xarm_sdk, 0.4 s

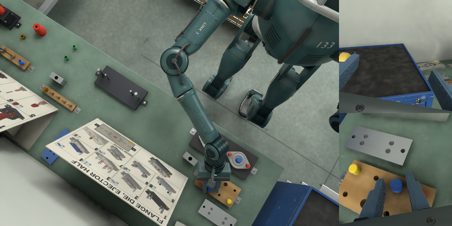R 610 53 837, 56 36 -75, 53 -85 -1, 32. L 345 421 1116, 99 -13 -7, -15 -96 -25, 110. Base. Camera 620 -114 1902, -15 -10 -98, -55 84 0
right.set_servo_cartesian([610.0, 53.2, 837.2, -179.4, -41.5, 31.8])
right.set_gripper_position(249)
left.set_servo_cartesian([344.6, 420.7, 1116.4, -105.4, -74.8, -82.8])
left.set_gripper_position(850)
base.move(0.0, 0.0, 0.0)

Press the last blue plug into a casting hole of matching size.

right.set_servo_cartesian([610.5, 52.8, 834.8, -179.4, -40.9, 31.7])
right.set_gripper_position(2)
base.move(0.0, -0.1, 0.0)
